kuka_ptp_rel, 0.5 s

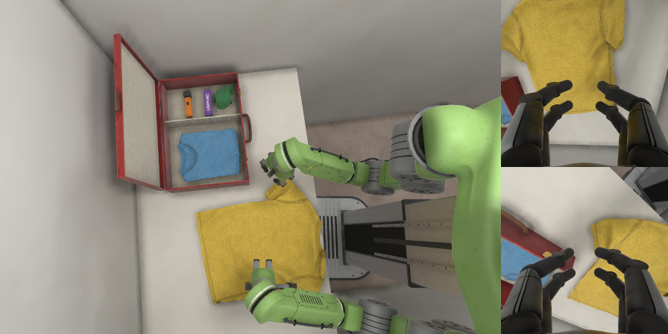R joints 9 -29 34 115 119 151 -24, 365 -233 160, 10 1 -100, -68 73 -6, 30, tips 19 -23 147, 18 23 146, -18 23 147, -18 -23 147. L joints -13 -39 83 72 123 151 42, 411 105 218, -1 -9 -100, 0 100 -9, 37, tips 18 26 147, 18 -26 147, -18 -26 147, -18 27 147. Torso joints 834. Base. Camera 442 -34 1257, 1 -19 -98, -100 -1 -1

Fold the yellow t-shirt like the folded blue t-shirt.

R: PTP_REL {A1 -0.43, A2 1.48, A3 -0.01, A4 -1.81, A5 -0.32, A6 0.20, A7 0.19}
R: GRIP(29.9)
L: PTP_REL {A1 0.45, A2 2.29, A3 -0.70, A4 -2.14, A5 0.33, A6 -0.22, A7 -0.21}
L: GRIP(36.4)
SET_base({forward -2.4, left -0.5, turn_left 0.05})
